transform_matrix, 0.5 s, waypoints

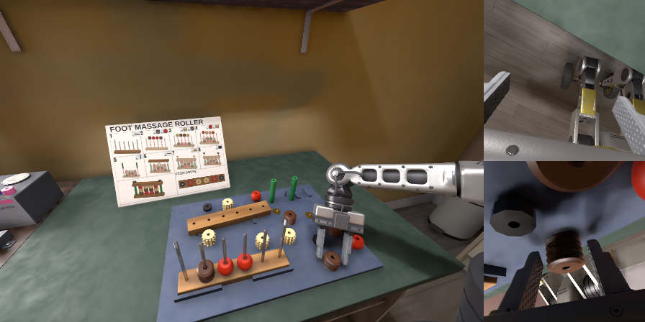R 242 -374 774, -42 42 -81, -71 -70 0, 49. L 289 280 1016, 0 0 -100, 0 -100 0, 110. Base. Camera 119 -43 1214, 76 -41 -51, -48 -88 0
right matrix: 0.569 -0.709 -0.417 0.242 -0.572 -0.705 0.419 -0.374 -0.591 0.000 -0.807 0.774; gripper: 0.049
left matrix: 1.000 0.001 0.000 0.289 0.001 -1.000 -0.001 0.280 0.000 0.001 -1.000 1.016; gripper: 0.110
base: 0.000 0.000 0.000

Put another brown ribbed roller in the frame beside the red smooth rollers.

right matrix: 0.568 -0.711 -0.416 0.242 -0.576 -0.704 0.416 -0.374 -0.588 0.003 -0.809 0.767; gripper: 0.031
left matrix: 1.000 0.001 0.001 0.288 0.001 -1.000 0.000 0.281 0.001 0.000 -1.000 1.016
base: 0.000 0.000 -0.001
